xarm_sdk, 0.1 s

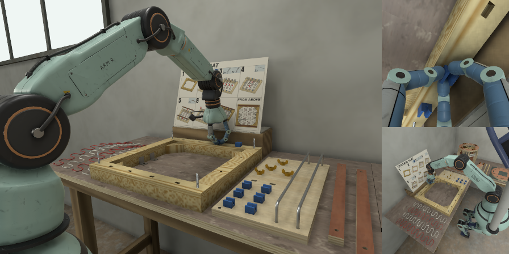R 643 -7 44, 18 -1 -98, 98 -4 18, 11, tips 0 -10 142, 15 5 144, -14 5 144. Base. Camera -200 -458 283, 81 56 -18, 56 -83 -4
arm.set_servo_cartesian([643.1, -6.7, 43.7, 169.9, 0.1, 87.5])
arm.set_gripper_position(67)
arm.move_thumb(0.0, -9.5, 141.8)
arm.move_index(15.3, 4.5, 143.5)
arm.move_middle(-14.4, 5.1, 144.1)
base.move(0.0, 0.0, 0.0)

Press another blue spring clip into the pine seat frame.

arm.set_servo_cartesian([644.5, -7.0, 29.9, 170.4, 0.2, 87.4])
arm.set_gripper_position(69)
arm.move_thumb(0.0, 7.4, 130.9)
arm.move_index(-13.8, -8.5, 122.6)
arm.move_middle(15.7, -9.1, 121.2)
